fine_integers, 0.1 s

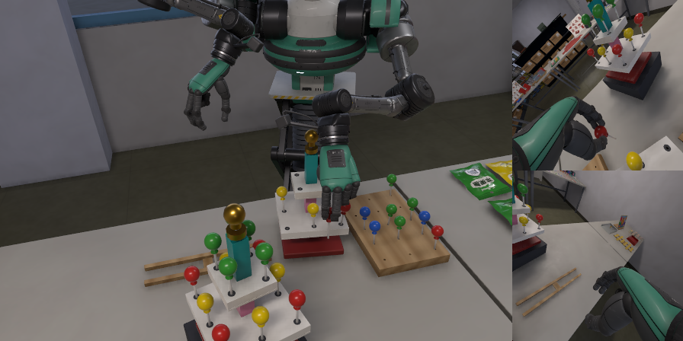R 507 -189 323, 6 6 -100, 70 -71 0, 45, tips 15 17 125, 23 77 125, 7 77 125, -10 41 66, -22 39 59. L 647 93 198, -1 1 -100, -98 -20 0, 17, tips 15 -30 124, 24 -60 126, 6 -64 125, -10 -43 56, -22 -42 51. Base. Camera 1322 111 754, -80 -20 -56, -21 98 -6
50687,-18864,32272,-28767,-11755,-1257,4518,1487,1686,12450,2332,7684,12540,672,7725,12499,-1013,4063,6557,-2170,3932,5938,64727,9329,19756,-24361,19821,122,1686,1489,-2986,12393,2369,-5991,12574,645,-6354,12463,-1017,-4278,5587,-2197,-4183,5080,0,0,0

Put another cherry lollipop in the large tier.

50649,-18839,32301,-28760,-11757,-1263,4503,1476,1665,12450,2364,7641,12560,669,7731,12495,-1019,4054,6544,-2124,3928,5912,63088,4709,20553,-25696,18073,71,222,1670,-4271,12008,2219,-5276,12333,625,-5775,12252,-1029,-4303,5565,-2138,-4139,5104,3,-6,2
